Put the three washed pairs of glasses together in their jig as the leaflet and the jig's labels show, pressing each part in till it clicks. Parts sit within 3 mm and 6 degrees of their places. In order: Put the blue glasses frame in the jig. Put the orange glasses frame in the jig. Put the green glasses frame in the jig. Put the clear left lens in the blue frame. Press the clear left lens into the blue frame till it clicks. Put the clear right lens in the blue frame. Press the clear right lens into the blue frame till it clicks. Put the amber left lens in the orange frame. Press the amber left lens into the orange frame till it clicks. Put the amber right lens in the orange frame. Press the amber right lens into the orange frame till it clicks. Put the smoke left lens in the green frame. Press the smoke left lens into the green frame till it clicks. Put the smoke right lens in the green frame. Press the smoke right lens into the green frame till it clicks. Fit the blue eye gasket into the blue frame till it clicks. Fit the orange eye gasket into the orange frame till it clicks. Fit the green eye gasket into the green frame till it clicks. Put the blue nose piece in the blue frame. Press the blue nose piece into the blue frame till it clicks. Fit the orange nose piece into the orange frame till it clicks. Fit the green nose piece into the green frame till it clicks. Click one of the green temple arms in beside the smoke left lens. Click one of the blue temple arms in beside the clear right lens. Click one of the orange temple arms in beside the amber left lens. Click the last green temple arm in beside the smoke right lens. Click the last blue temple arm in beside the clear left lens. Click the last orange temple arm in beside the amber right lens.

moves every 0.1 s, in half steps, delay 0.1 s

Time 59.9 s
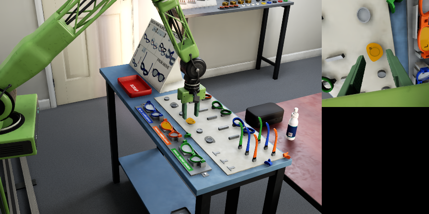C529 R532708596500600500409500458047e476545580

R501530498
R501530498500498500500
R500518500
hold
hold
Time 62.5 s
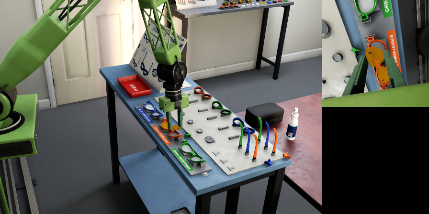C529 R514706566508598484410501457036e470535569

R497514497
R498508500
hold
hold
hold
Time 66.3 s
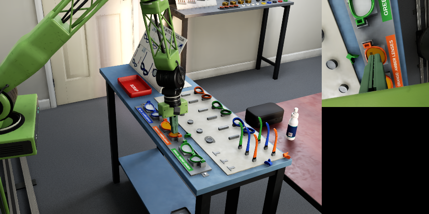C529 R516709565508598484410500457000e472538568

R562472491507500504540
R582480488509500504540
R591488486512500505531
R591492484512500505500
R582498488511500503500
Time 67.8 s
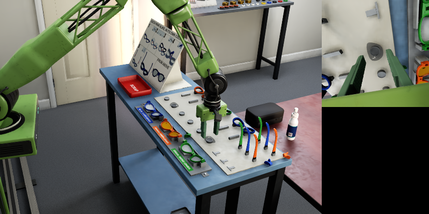C529 R549708560500600500410500457047e484549555

R502514500
R501528498
R501530498
R500518500
R500506500
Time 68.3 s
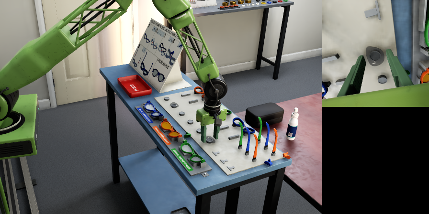C529 R549714560500600500410500457047e487553555

hold
R500500500500500500484
hold
hold
hold
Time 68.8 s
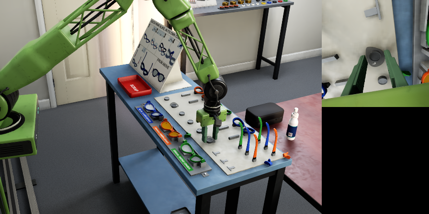C529 R549714560500600500410500457037e487553555

hold
hold
R500500500500500500493
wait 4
R498484499500500502500
R493468496502500501500
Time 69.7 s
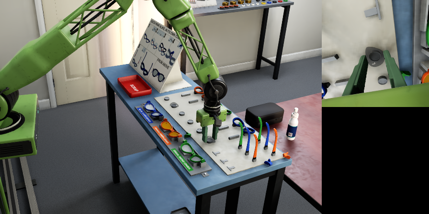C529 R549714560500600500410500457036e486552555

R475460483507500502500
R455462468511500503500
R435474452514500507500
R423486445514500507500
R428498448514500507500
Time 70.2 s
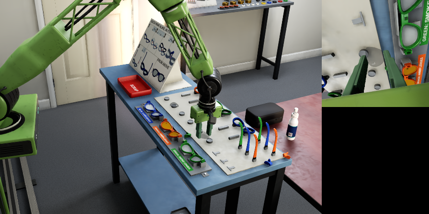C529 R538705552497600509410501457036e479542544

R438502455512498507500
R455510468512498507500
R473516482510500506500
R488518493
R495514497
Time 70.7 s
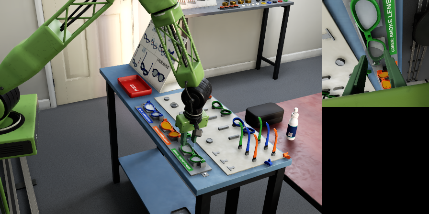C529 R525707543492598519410501457036e478542535

R500508498
hold
hold
hold
R500502502
R500504502
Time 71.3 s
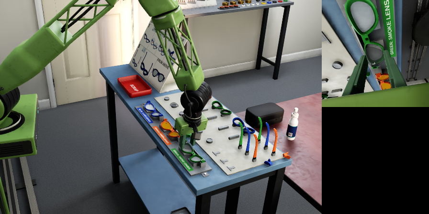C529 R525709543492598519410501457036e479543535

R500508500500498500500
R500510500
R500510500
hold
hold
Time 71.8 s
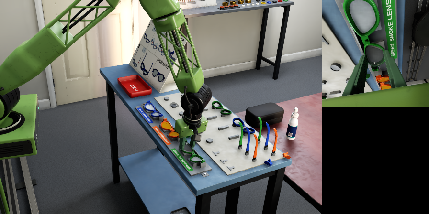C529 R525711543491598519410501456036e480544535

R500500500502500500514
R500500500500500500505
hold
R500502500500500500500
hold
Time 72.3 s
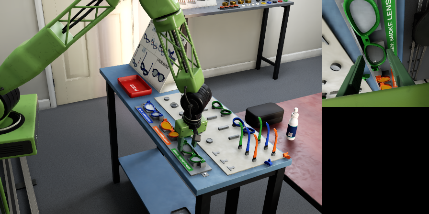C529 R525711543491598519410501456049e480544535

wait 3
R500500502500500500496
hold
hold
R502500500500500500490
hold
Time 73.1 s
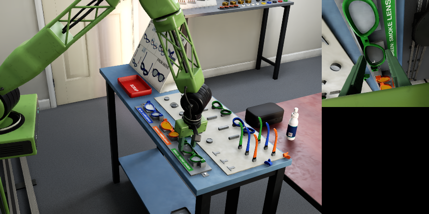C529 R525711543491598519410500456044e480544535

hold
R504500501500500498461
R507500502501500498500
hold
hold
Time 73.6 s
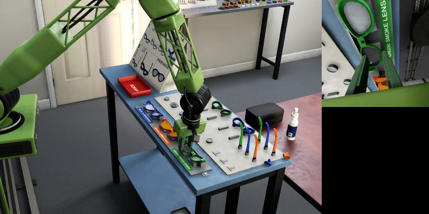C529 R522711542489598519410498456022e480544534

hold
hold
hold
hold
hold
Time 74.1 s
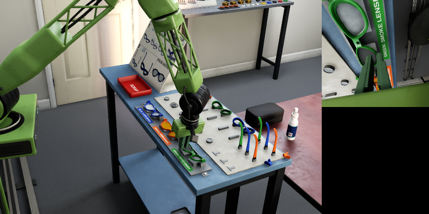C529 R521710541487598518410496456008e480544534

hold
hold
hold
hold
hold
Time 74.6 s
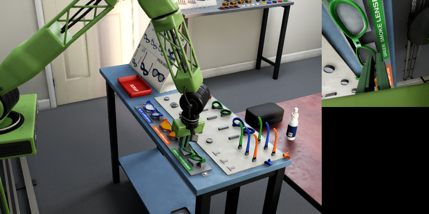C529 R520710541487597518410496456007e480544534

hold
hold
hold
hold
hold
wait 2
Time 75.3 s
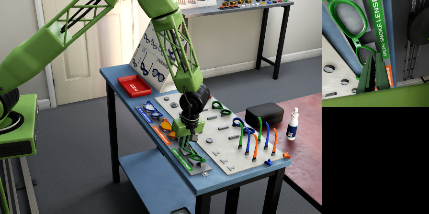C529 R520710541487597518410496456006e480544534

R532508513503500489515
R530508511503500489512
R518508508
R507500504502500491494
R507500504502500493500
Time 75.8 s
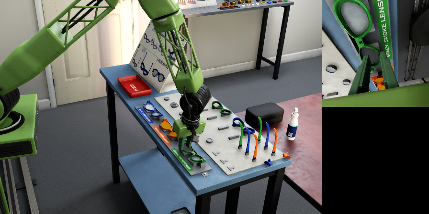C529 R522710541490598518410499456022e480544534

R505502503
R500500500
R500500500
R500500500501500498503
hold
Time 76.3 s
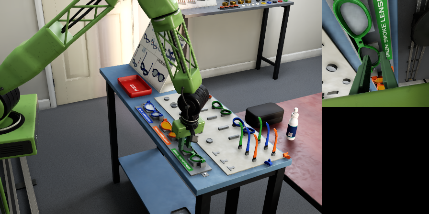C529 R522711541491598519410501456025e479543533

hold
hold
R500496500
R500494502500500500476
R510494506
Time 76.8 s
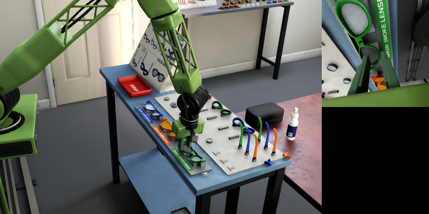C529 R522710541492598519410501456024e479543533

R518498508
R514502505
hold
hold
hold
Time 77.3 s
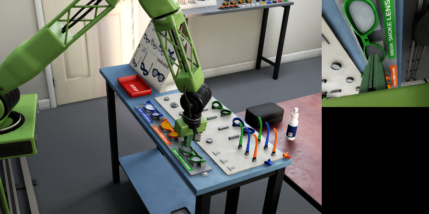C529 R525710542492598519410501456000e479544534

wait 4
R500502500
R500506500498500500500
R500510500
R500512500
R500512500498500499500
R500512500
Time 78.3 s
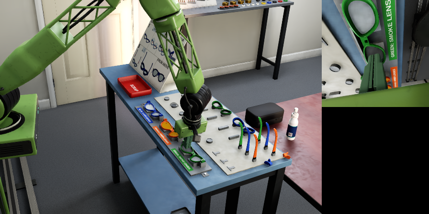C529 R525712542492598518410501456000e481545535

R500510500
hold
R500504500
hold
hold
R499488504
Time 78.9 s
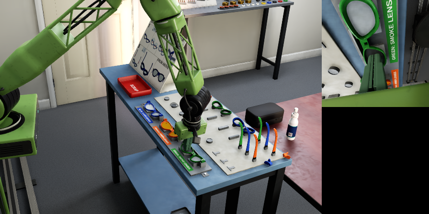C529 R525713542492598518410501456000e481546535

R499472513
R495466538498500499500
R493470565496500499540
R491476591496500499540
R489482599496502499540
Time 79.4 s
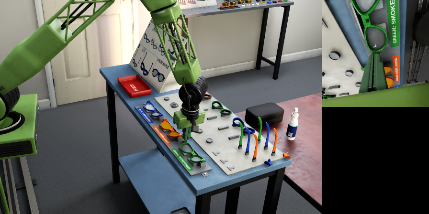C529 R523706556493599515410500456010e476540546

R489486606495502497537
R489488608495500497500
R487492606493500498500
R489496606493500498500
R489496608495500497500
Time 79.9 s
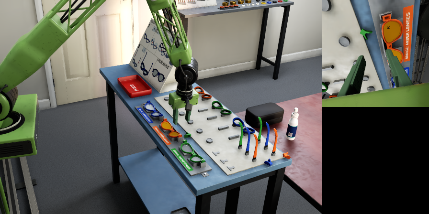C529 R520703584495599509410500457047e471537568

R489494608495502497500
R489496606495502497500
R489498606495500497500
R489502606495500497500
R489504606495500497500
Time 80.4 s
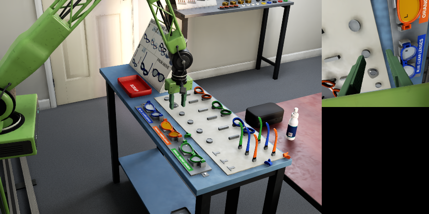C529 R517703613498600504409500458047e466538590

R490506593495500497500
R492510578496500499500
R495514555498500499500
R498518533498502499500
R499516515
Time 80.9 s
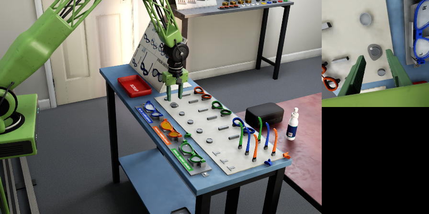C529 R515705631500600500409500458047e464541603

R499516504
R500512500
R500508500
hold
hold
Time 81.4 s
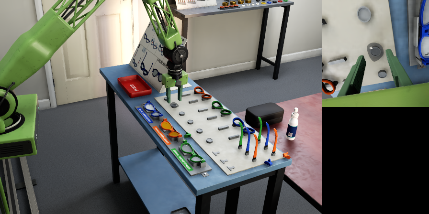C529 R515709632500600500409500458047e465544606

hold
R501514498500498500500
R501528496
R499528496
R498518499
R500508500
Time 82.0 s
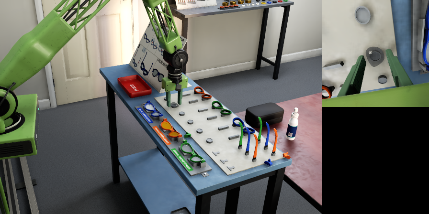C529 R515713632500600500409500458047e468547607

hold
hold
R498498500500500500485
R500500500
hold
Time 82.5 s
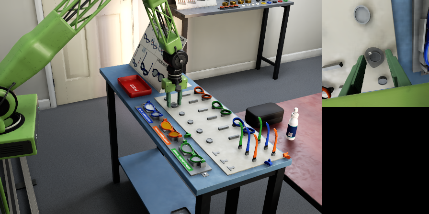C529 R515714632500600500409500458037e468548607

R500500500500500500492
hold
hold
hold
R501486494500500500504
R503470485
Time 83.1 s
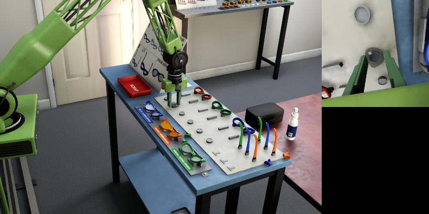C529 R515713631500600500409500458036e467547607

R506466457498500499500
R512472431496500499500
R517478407496500499500
R518482395495500497500
R518488389495500497500
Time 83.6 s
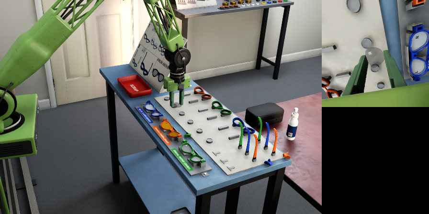C529 R518706612502600497409500458036e467540593

R520490388493500498500
R520492388
R518494389493500498500
R518496389493500498500
R521496390493500498500
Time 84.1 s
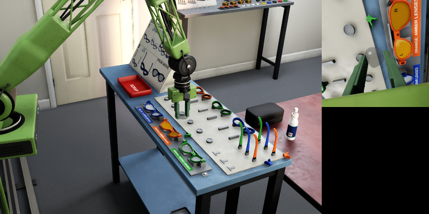C529 R523704581504600492409500458036e470537574

R520498388493500498500
R518498389493500498500
R518498389495500497500
R520500388495500497500
R520502388493500498500
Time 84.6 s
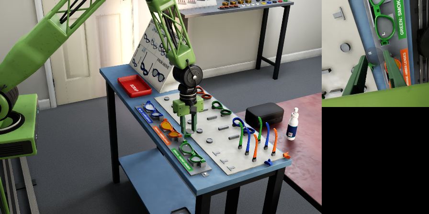C529 R529703551506599488409500458036e473537554

R519504392493500498500
R516506404495500497500
R515508416495500497500
R512512439
R508516463496500499500
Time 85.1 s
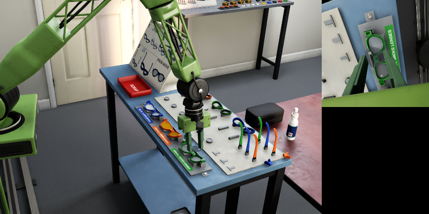C529 R533705527508598484409500458036e476540539

R502516483
R501514496
R500508500
hold
hold
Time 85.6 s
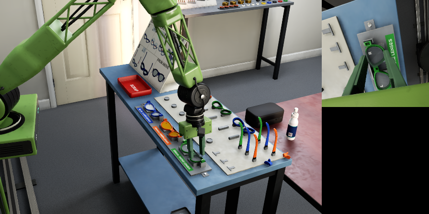C529 R533708525508598483410500457036e478542538

hold
R500502500
R500504500
R498508499502500500500
R498512499
R500512500
hold
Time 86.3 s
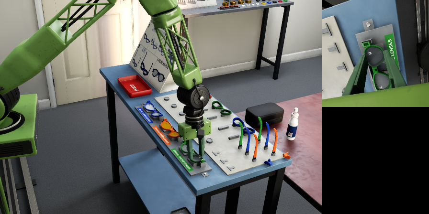C529 R533710524508598483409500457036e479543538

hold
hold
hold
R500500500500500500514
R500500500500500500505
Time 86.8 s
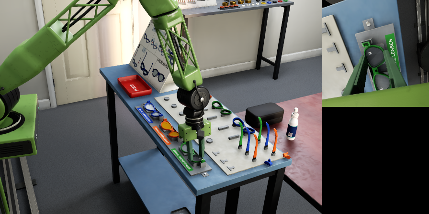C529 R533711525508598483410500457036e479543538

hold
hold
hold
hold
R500498500
R500496500
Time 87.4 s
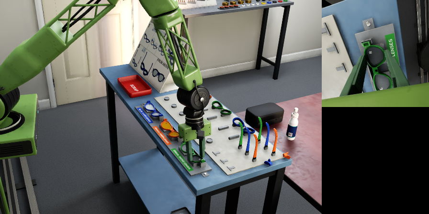C529 R533711525508598483409500457041e479543538

hold
hold
hold
R500500500500500500460
hold
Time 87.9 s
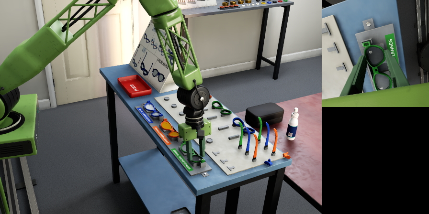C529 R533710525508598483410500457037e479543538

hold
hold
hold
hold
R500502500
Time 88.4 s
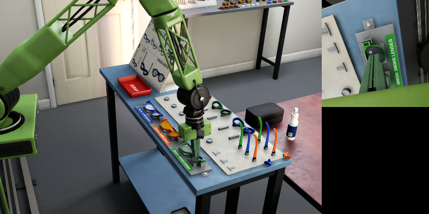C529 R533710525508598483410500457000e479543538

R500506500
R500510500
R500512498498500499500
R500512498
R500510500
